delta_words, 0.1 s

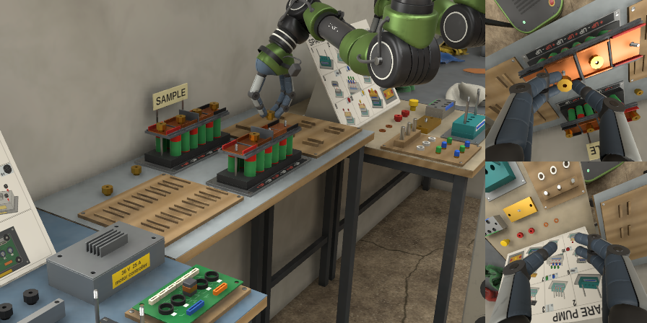R 404 405 1918, 0 100 -1, -76 -1 -65, 26, tips 0 -22 145, 12 21 146, -12 21 147. L 72 470 1518, -6 100 1, -88 -5 -47, 15, tips 0 17 145, 12 -15 147, -12 -16 147. Base. Camera 1463, 1 37 93, 100 -2 0

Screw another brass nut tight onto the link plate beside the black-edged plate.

R close 1t500500500i500500500m500500500 L down 7 tipaway 0 close 14t500492497i500508497m500506498 B500500500
